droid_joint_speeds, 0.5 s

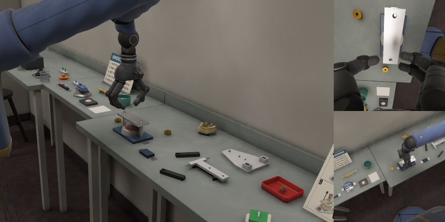R joints 120 26 -115 122 -67 16 -1, 619 -59 925, 0 0 -100, -100 -8 0, 46, tips 0 -35 159, 15 34 160, -15 34 160. Torso joints 587. Camera -23 -1301 1413, 52 78 -34, 84 -54 4

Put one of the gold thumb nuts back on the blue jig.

[-0.14, -0.32, 0.07, -0.21, 0.03, -0.04, 0.15, 0.72, 0.000, 0.001, 0.002, 0.000, -0.002, 0.000, 0.000, -0.004, 0.000, 0.001]
